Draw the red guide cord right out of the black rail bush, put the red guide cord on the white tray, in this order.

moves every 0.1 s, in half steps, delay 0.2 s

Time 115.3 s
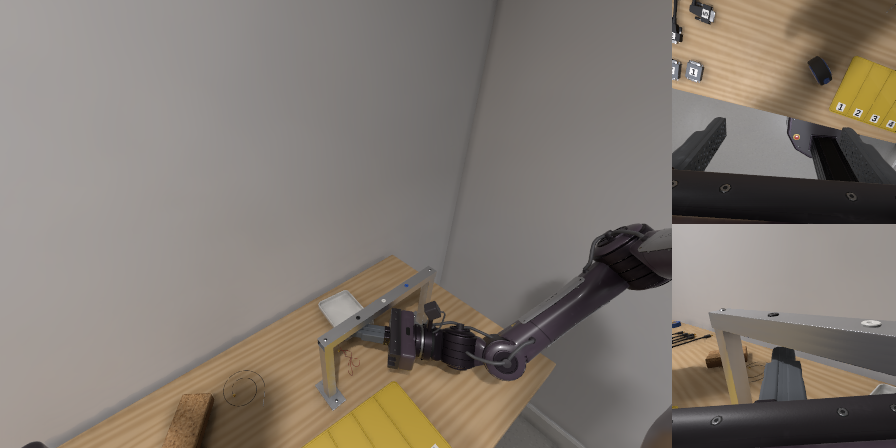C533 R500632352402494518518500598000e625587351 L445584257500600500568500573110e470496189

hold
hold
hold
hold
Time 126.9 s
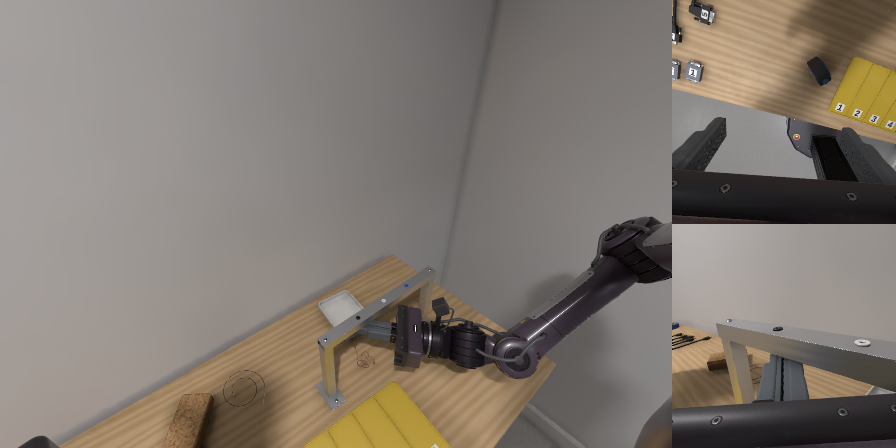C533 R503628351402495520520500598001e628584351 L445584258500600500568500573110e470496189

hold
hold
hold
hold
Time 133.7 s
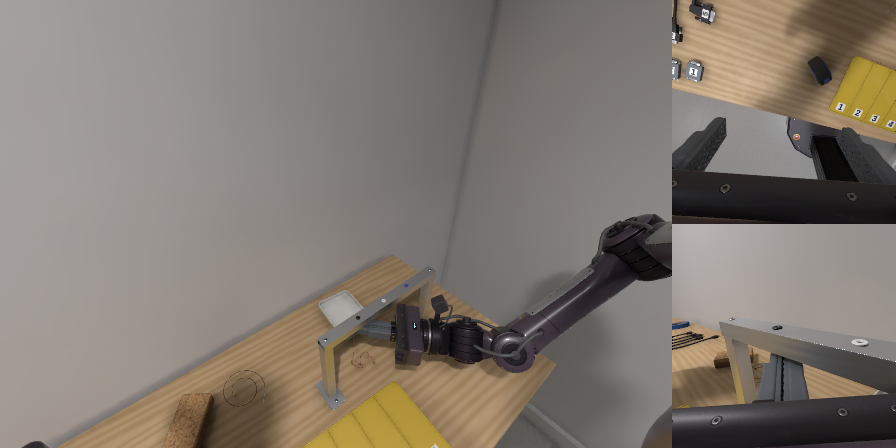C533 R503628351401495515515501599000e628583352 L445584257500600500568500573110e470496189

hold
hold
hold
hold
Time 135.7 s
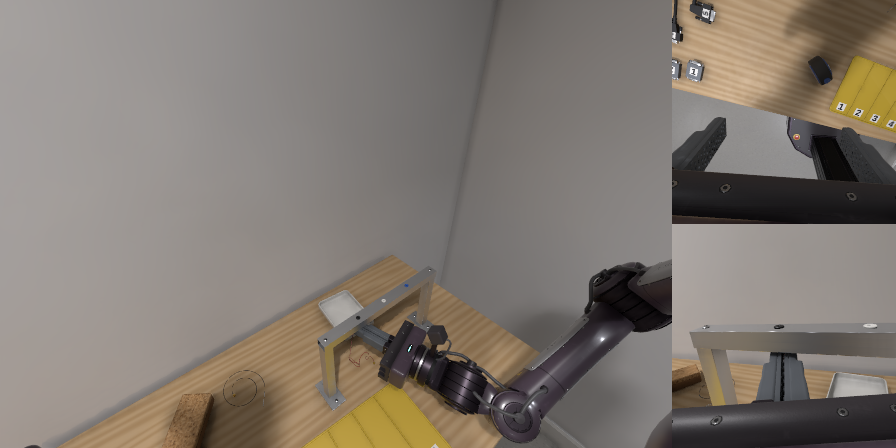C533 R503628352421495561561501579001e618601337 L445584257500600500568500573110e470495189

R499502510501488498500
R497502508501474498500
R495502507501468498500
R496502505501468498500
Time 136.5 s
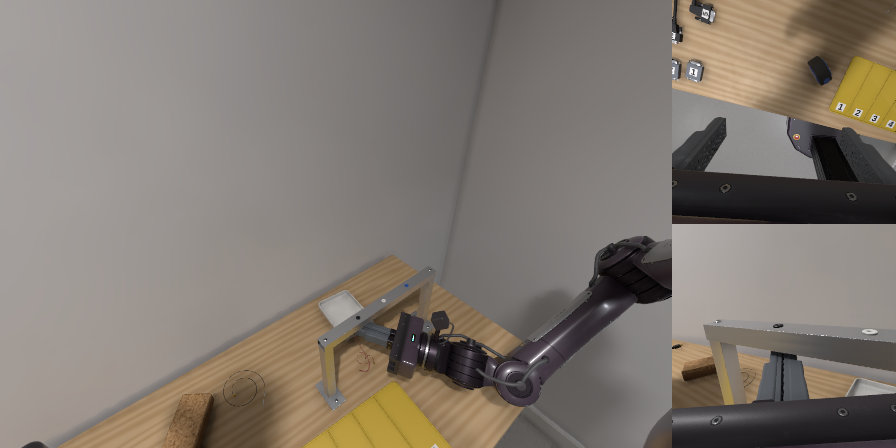C533 R503629351404494527527500596000e625588349 L445584258500600500568500573110e470495189

R496502499501484498500
R496502501
R497502503501514498500
R496502505501530498500
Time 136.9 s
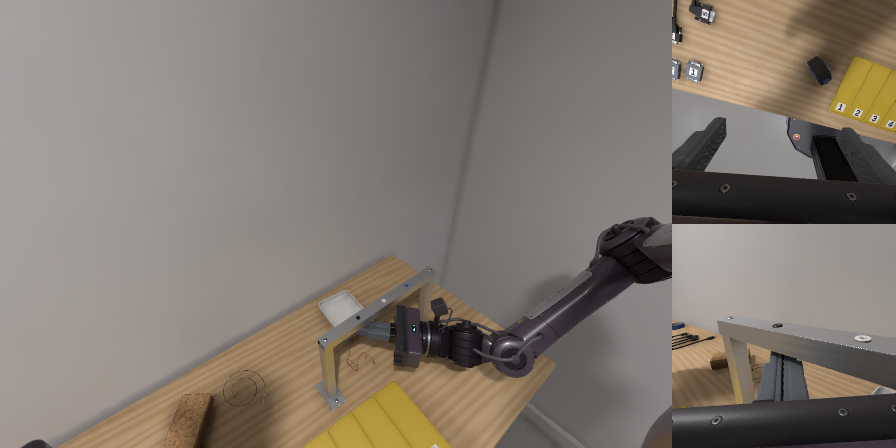C533 R503629351402494517517500599000e627584352 L445584258500600500568500573110e470495189

R497502508501534498500
R497502509501534498500
R499502510501536498500e473540469
R498502512501536498500
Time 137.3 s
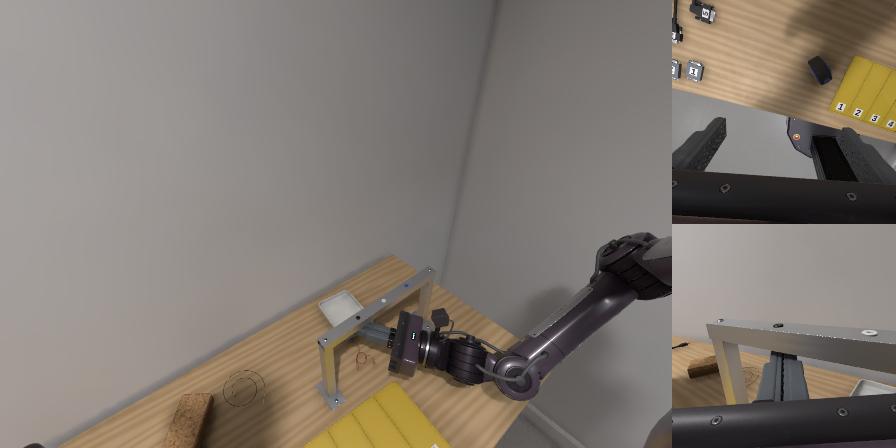C533 R503629351408494539539500592001e624592346 L445584257500600500568500573110e470495189

R500502513501536498500
R502502513501532498500
R502502513501520498500
R500502513501506498500
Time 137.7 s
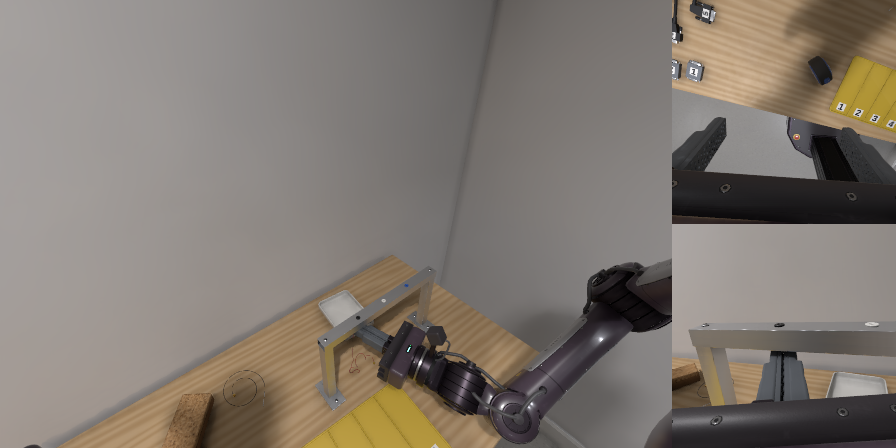C533 R503629352421495561561501579001e618601337 L445584257500600500568500573110e470495189

R499500510501490498500
R497500509501474498500
R495500507501468498500
R496500505500468500500
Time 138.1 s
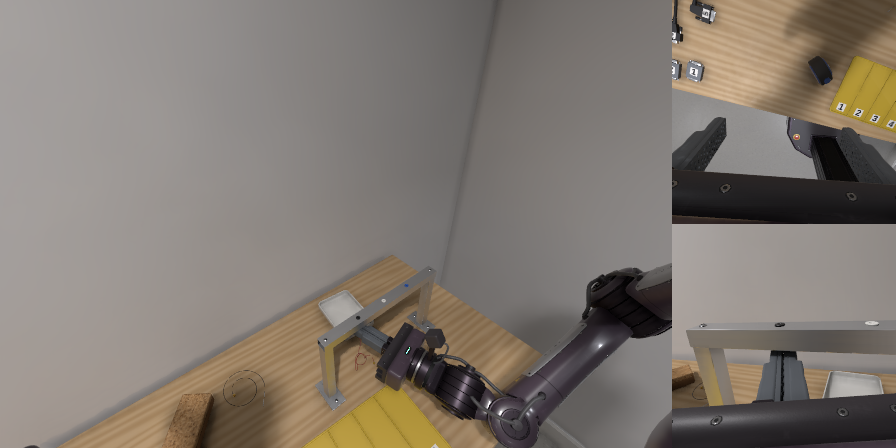C533 R503629352416495554554500584001e621598340 L445584257500600500568500573110e470495190

R496500505500468500500
R495500502501468498500
R496500501501470498500e507462534
R496502501501472498500
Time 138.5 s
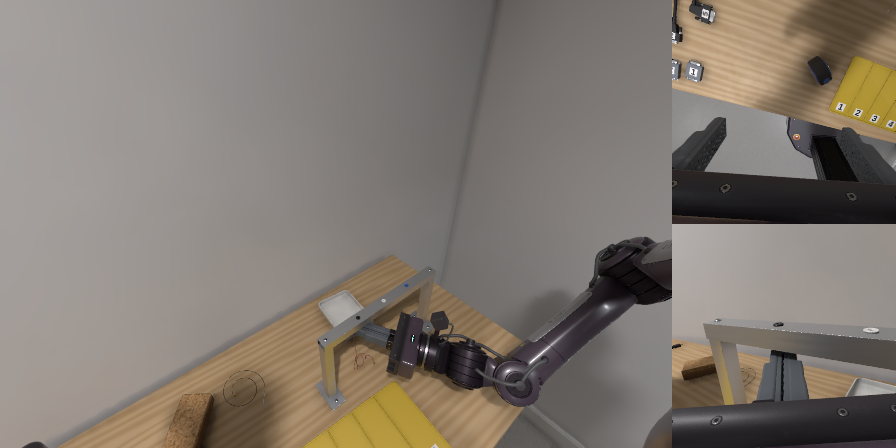C533 R503629351405495530530500595000e626589349 L445584257500600500568500573110e470495189

R496502501501482498500
hold
hold
hold
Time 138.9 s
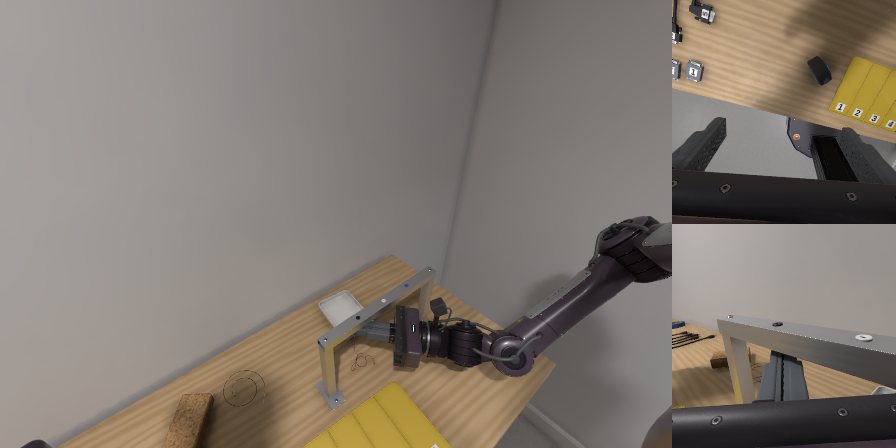C533 R502629351401495516516500599000e627584352 L445584258500600500568500573110e470496189

hold
hold
hold
hold
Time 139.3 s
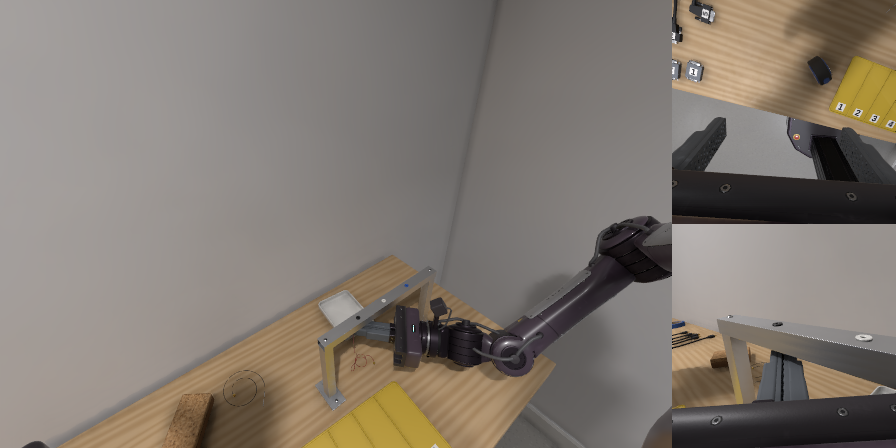C533 R503629351402495517517500599000e627584352 L445584257500600500568500573110e470496189

hold
hold
hold
hold
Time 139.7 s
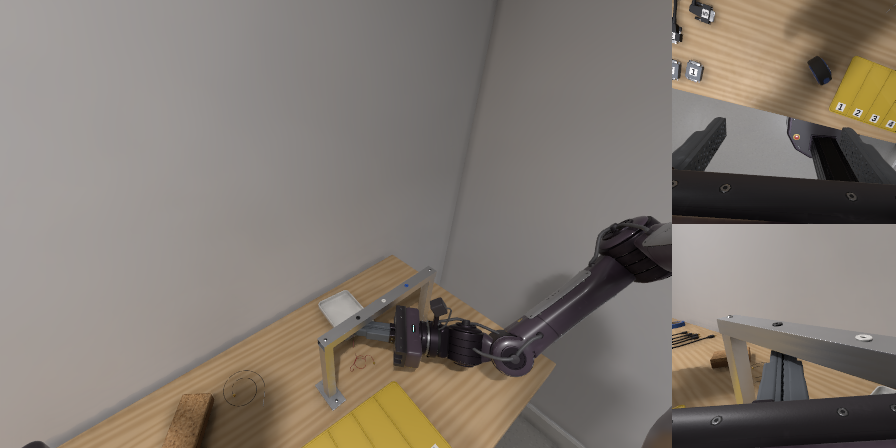C533 R502629351402495517517500599000e627584352 L445584257500600500568500573110e470496189

hold
hold
hold
hold
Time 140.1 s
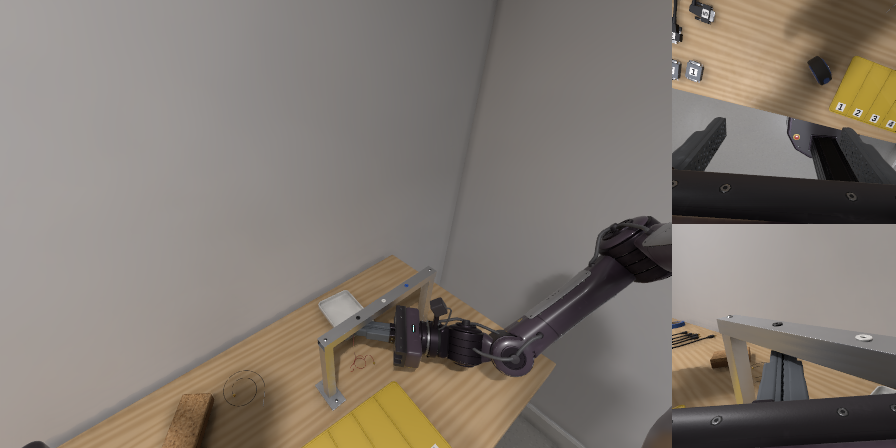C533 R502629351402495517517500599000e627584352 L445584257500600500568500573110e470496189

hold
hold
hold
hold
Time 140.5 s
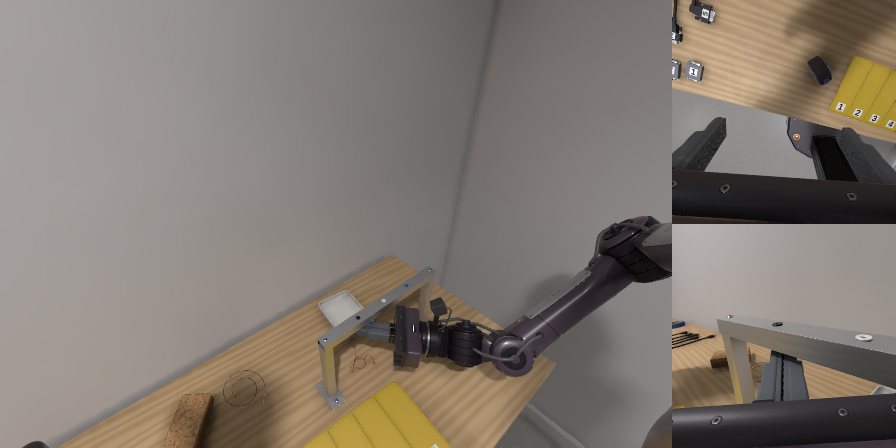C533 R502629351402495517517500599000e627584352 L445584257500600500568500573110e470496189

hold
hold
hold
hold
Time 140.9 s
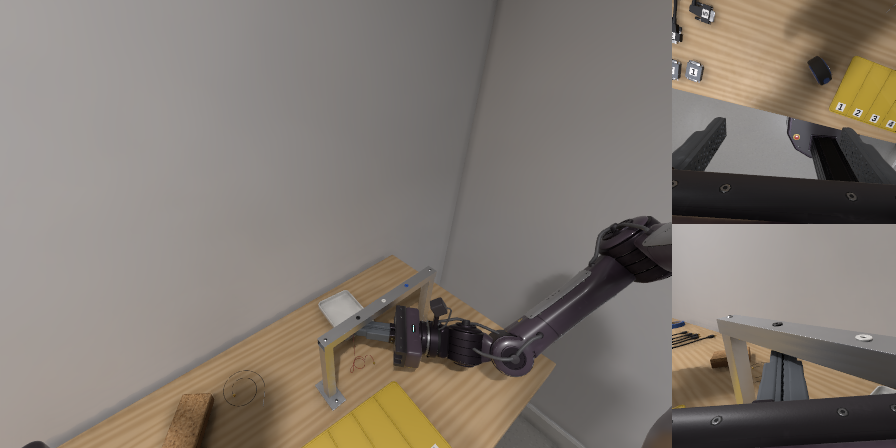C533 R502629351402495517517500599000e627584352 L445584257500600500568500573110e470496189

hold
hold
hold
hold
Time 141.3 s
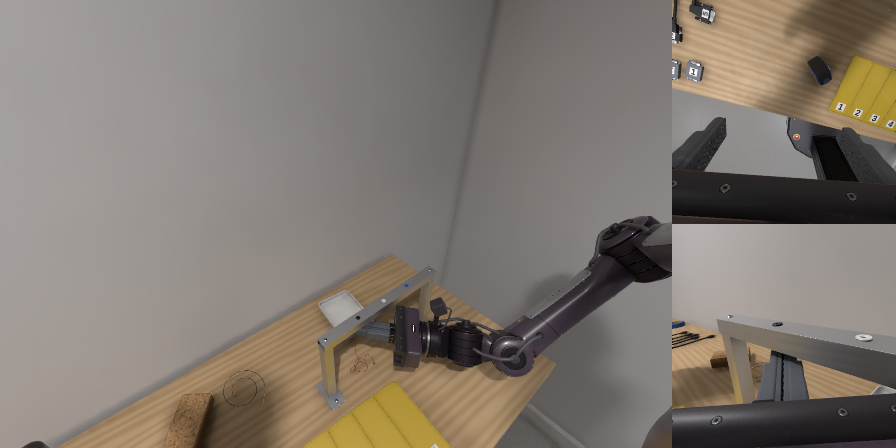C533 R502629351402495517517500599000e627584352 L445584257500600500568500573110e470496189

hold
hold
hold
hold
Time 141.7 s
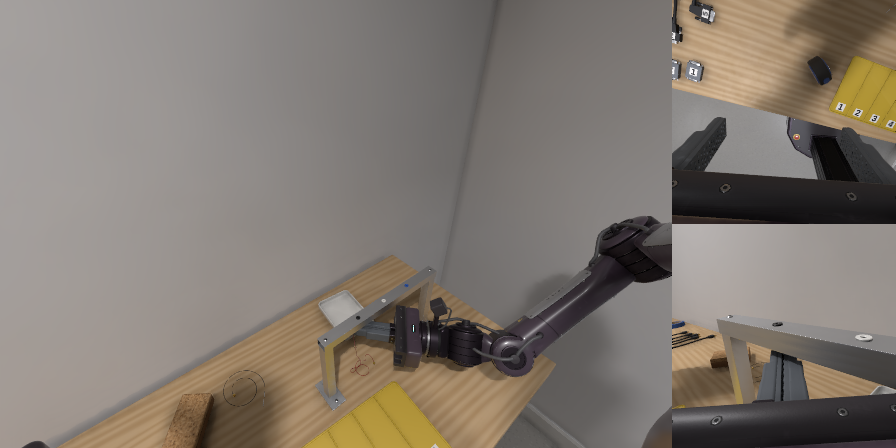C533 R502629351402495517517500599000e627584352 L445584257500600500568500573110e470496189

hold
hold
hold
hold
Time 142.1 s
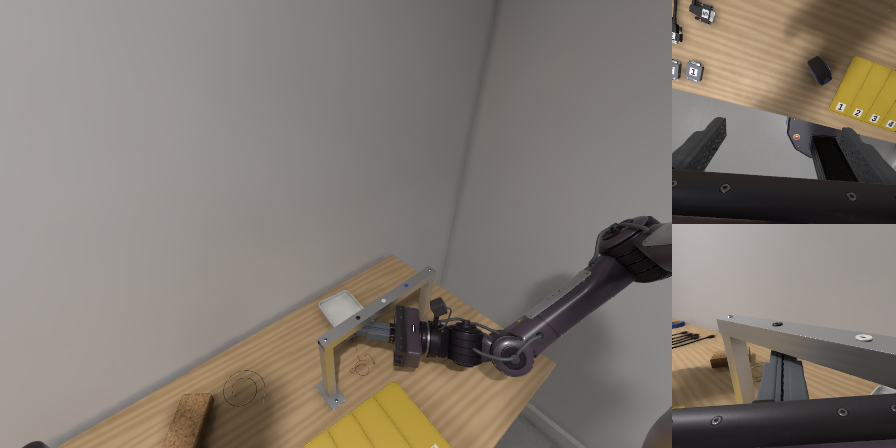C533 R502629351402495517517500599000e627584352 L445584257500600500568500573110e470496189

hold
hold
hold
hold
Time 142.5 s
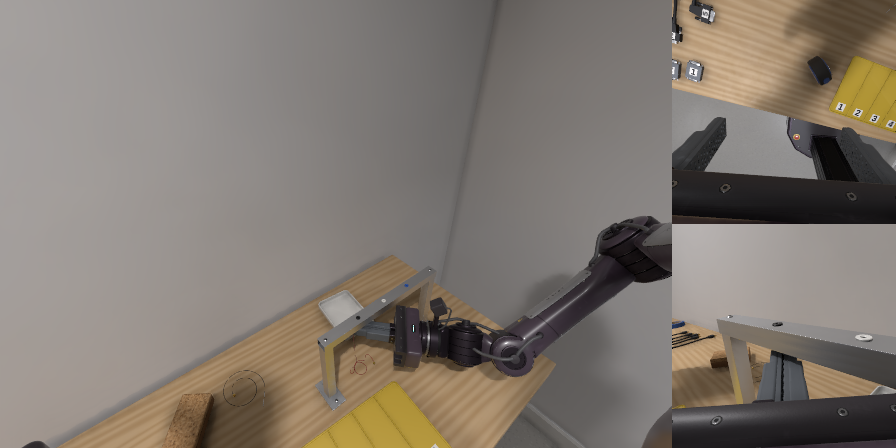C533 R502629351402495517517500599000e627584352 L445584257500600500568500573110e470496189

hold
hold
R497504503501514498500
R498506506500530500500
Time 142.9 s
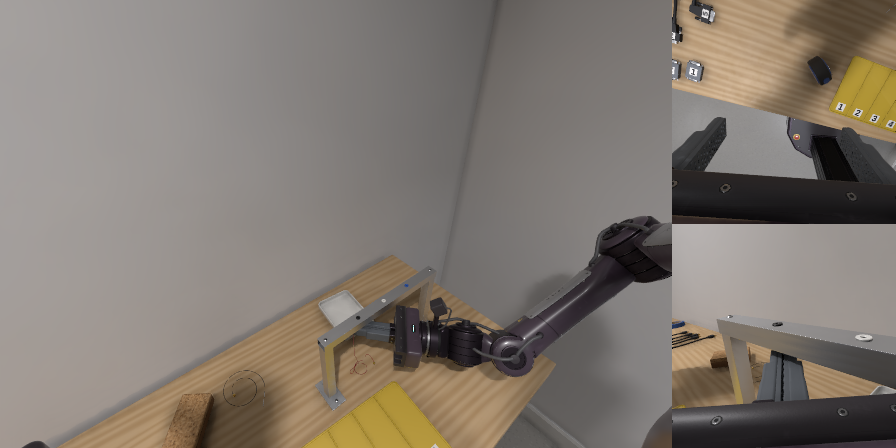C533 R503629351402495518518500598000e627584352 L445584257500600500568500573110e470496189

R497506508500534500500
R499506508501534498500
R501506511501536496500
R501506511499536496500
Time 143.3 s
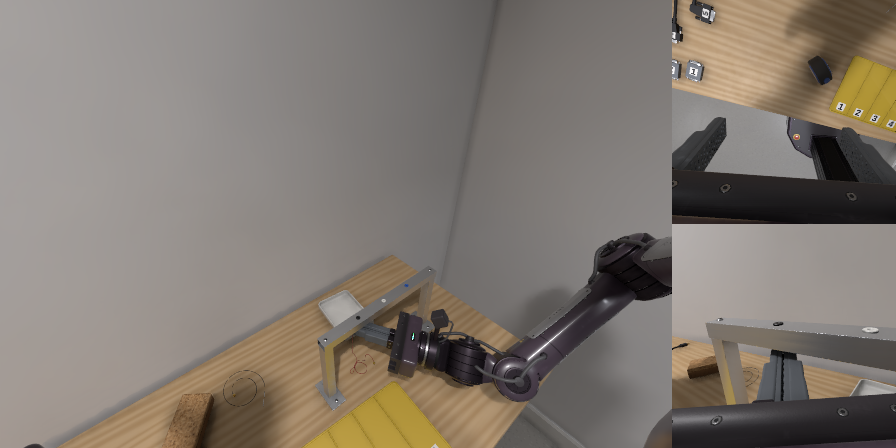C533 R503629351408494539539500592000e624592346 L445584257500600500568500573110e470496189

R502506513499534497500
R504506514501532498500e464536462
R504504514501522498500
R502504511501506498500
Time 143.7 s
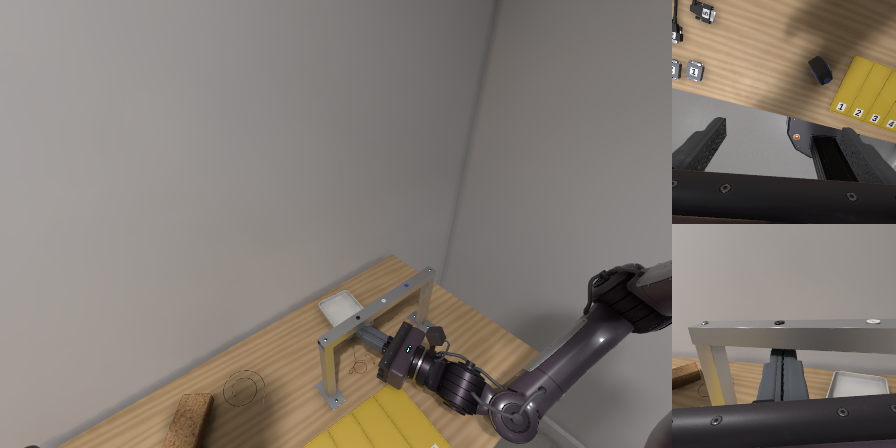C533 R503629352422495562562500578000e618601337 L445584257500600500568500574110e470496189

R501504511501488498500
R499504508499474497500
R500504506499470497500
R498504506498468499500
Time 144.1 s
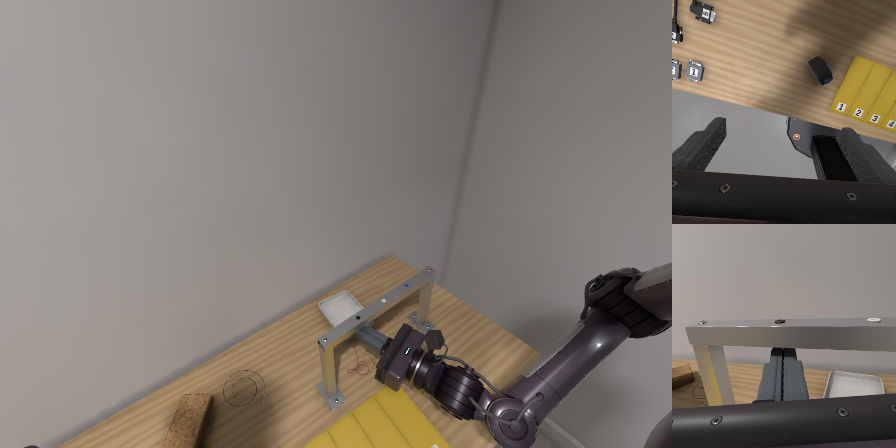C533 R502630352414495551551500586000e620598341 L445584257500600500568500573110e470495190

R499504504501468498500
R497504501501468498500
R497504501499468497500
R498504499499470497500
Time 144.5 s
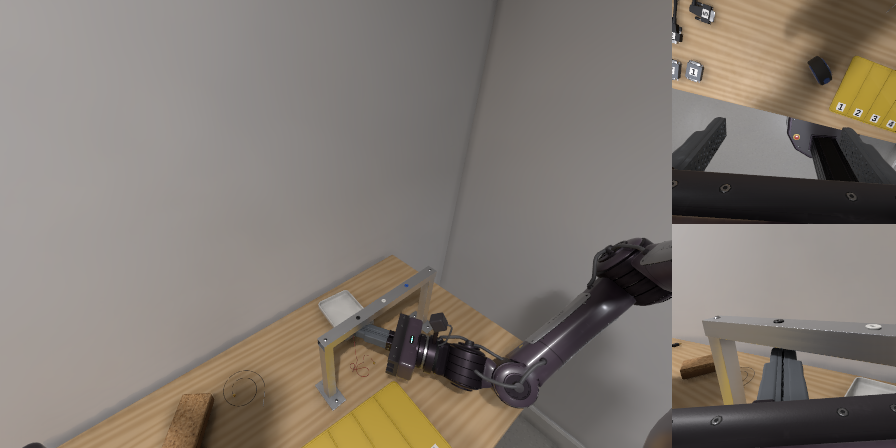C533 R502630351404494528528500596000e625589348 L445584257500600500568500573110e470496189

R498504499499482497500
R497504501499498497500
R499504504501516498500e489512494
R498504506501528498500
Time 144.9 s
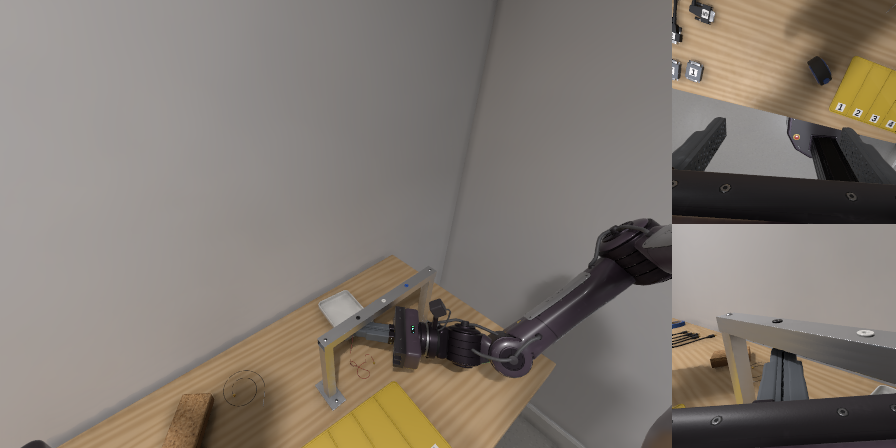C533 R502630351402495517517500599000e627585352 L445584258500600500568500573110e470496189

R499504508501534498500
R499504510501534498500
R501504511499534497500
R502504513498536499500
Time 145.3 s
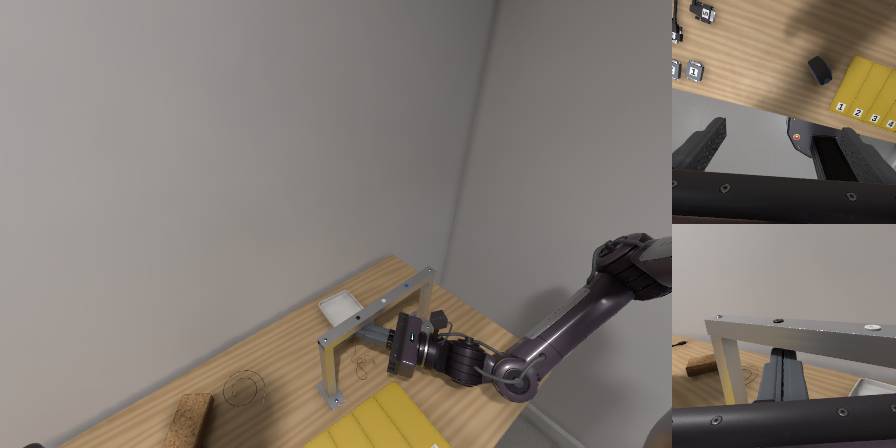C533 R502630351408495539539500592000e623592346 L445584257500600500568500573110e470496189

R502504513500536500500
R504504514501534498500
R504504514499520497500
R502504513499506497500
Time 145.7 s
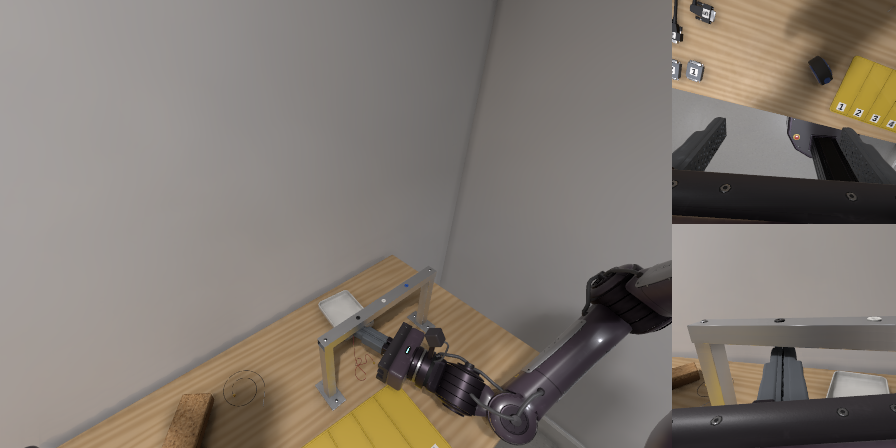C533 R503630352421494561561500579000e617601337 L445584257500600500568500573110e470495189

R501504511501488498500
R499504508500474500500e519466543
R497504508498470499500
R498504506499468497500
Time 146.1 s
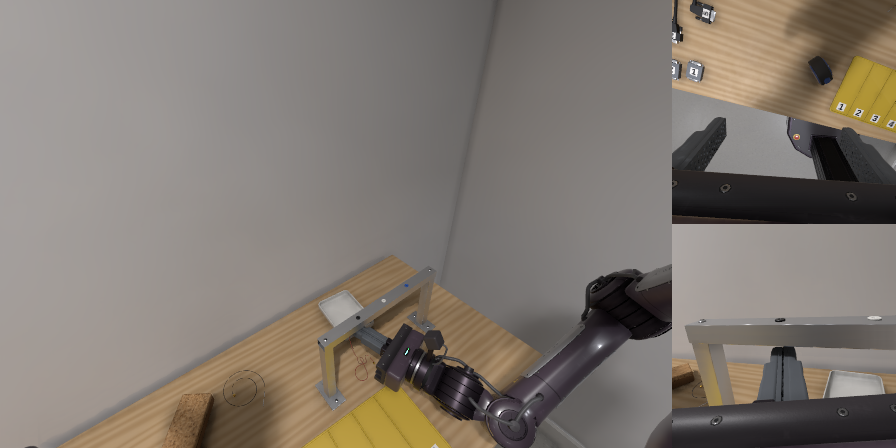C533 R502630352414494551551500586000e619598340 L445584257500600500568500573110e470495190

R497504503501468498500
R498500495501466498500
R501500492499466497500
R503500492498468499500
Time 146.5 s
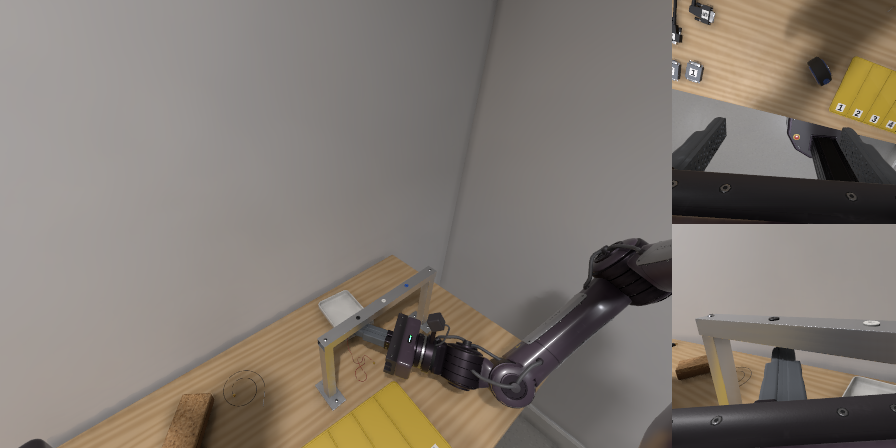C533 R502630352404495529529499596000e624590349 L445584258500600500568500573110e470496189

R501502496500480500500
hold
hold
hold
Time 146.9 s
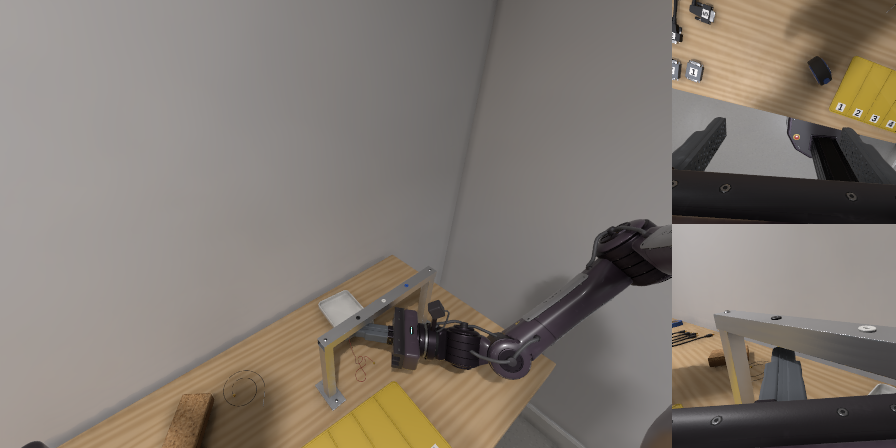C533 R502631351402495517517500599000e626585352 L445584258500600500568500573110e470496189

hold
hold
hold
hold
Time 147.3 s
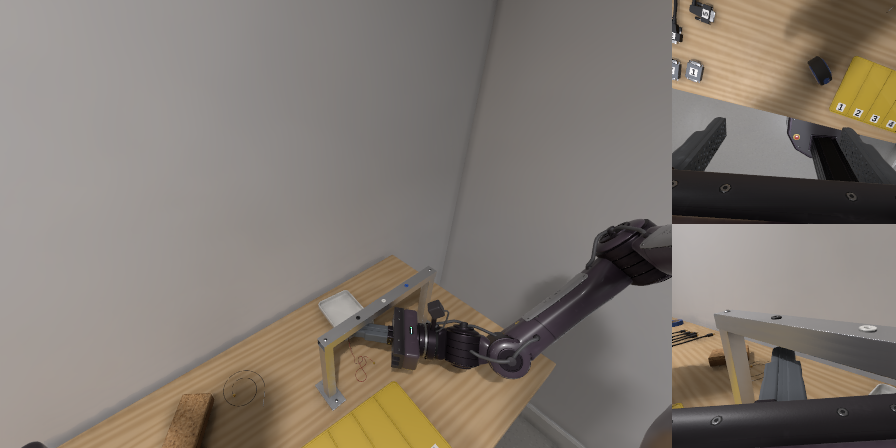C533 R502631351402495517517500599000e626585352 L445584257500600500568500573110e470496189

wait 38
R501500498500500500516
hold
hold
R500500500
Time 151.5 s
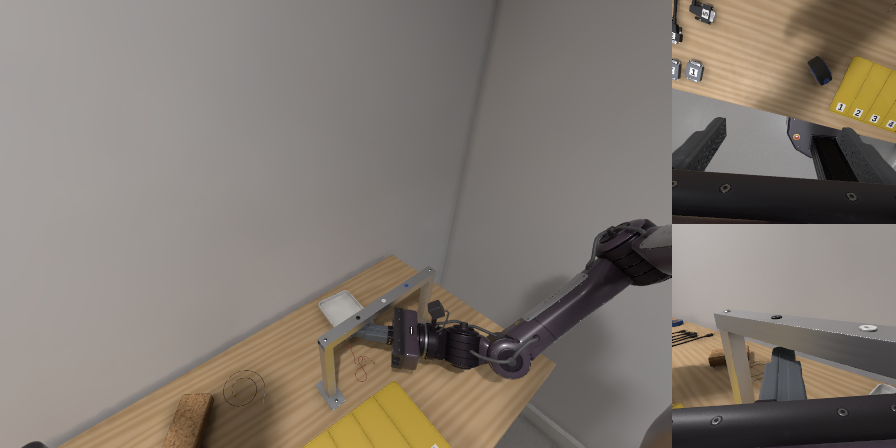C533 R502631351402495517517500599002e626585352 L445584257500600500568500573110e470496189

hold
hold
hold
hold
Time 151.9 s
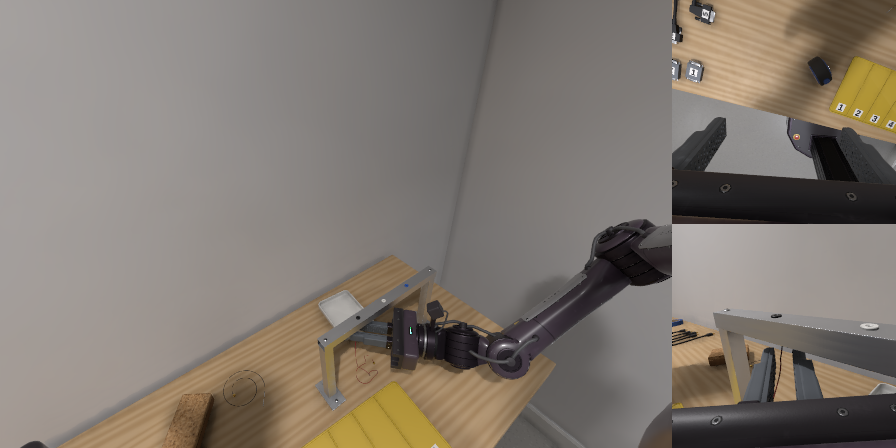C533 R501631351402495517517500599016e626585352 L445584257500600500568500573110e470496189

hold
hold
hold
hold
